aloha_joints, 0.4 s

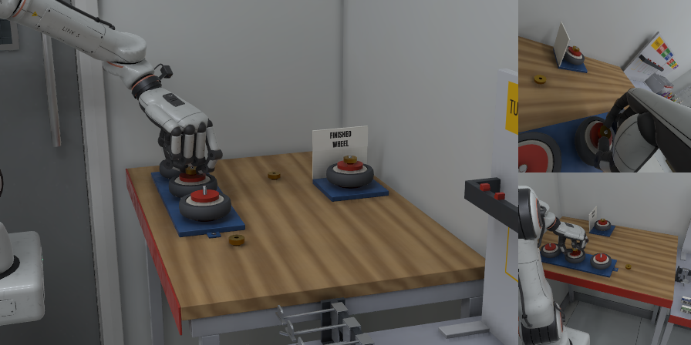R joints -29 -6 125 -66 71 82, 509 88 60, 3 -4 -100, 66 -75 5, 9, tips 22 46 154, 26 88 156, 9 64 89, -14 61 79, -31 60 72. Torso joints 383. Base. Camera 220 -1579 590, 24 92 -30, 97 -26 -2
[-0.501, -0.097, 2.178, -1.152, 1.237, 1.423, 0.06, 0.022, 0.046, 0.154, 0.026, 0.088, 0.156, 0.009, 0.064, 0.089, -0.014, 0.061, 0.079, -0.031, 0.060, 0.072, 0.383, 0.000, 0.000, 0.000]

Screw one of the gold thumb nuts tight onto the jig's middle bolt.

[-0.521, 0.121, 1.935, -1.174, 1.691, 1.620, 0.00, 0.028, 0.065, 0.145, 0.029, 0.069, 0.146, 0.009, 0.064, 0.089, -0.014, 0.061, 0.079, -0.030, 0.059, 0.072, 0.384, 0.000, 0.000, 0.000]
